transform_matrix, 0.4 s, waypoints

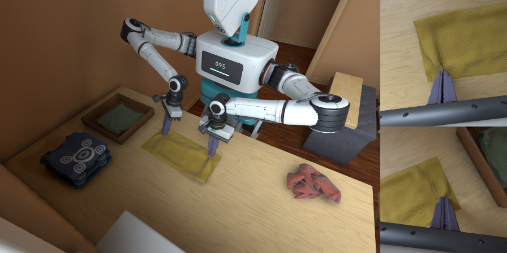R 410 -105 17, 27 -15 -95, -47 -88 0, 2. L 365 139 15, 5 0 -100, 9 -100 1, 2. Base. Camera 817 398 690, -54 -46 -71, -65 76 0
right matrix: 0.841 -0.466 0.274 0.410 -0.442 -0.885 -0.149 -0.105 0.312 0.004 -0.950 0.017; gripper: 0.002
left matrix: 0.994 0.093 0.054 0.365 0.094 -0.996 -0.001 0.139 0.054 0.006 -0.999 0.015; gripper: 0.002
base: 0.000 0.000 0.000

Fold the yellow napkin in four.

right matrix: 0.837 -0.474 0.273 0.410 -0.449 -0.880 -0.151 -0.105 0.312 0.004 -0.950 0.016; gripper: 0.017
left matrix: 0.995 0.094 0.046 0.365 0.094 -0.996 0.002 0.139 0.046 0.002 -0.999 0.014; gripper: 0.013
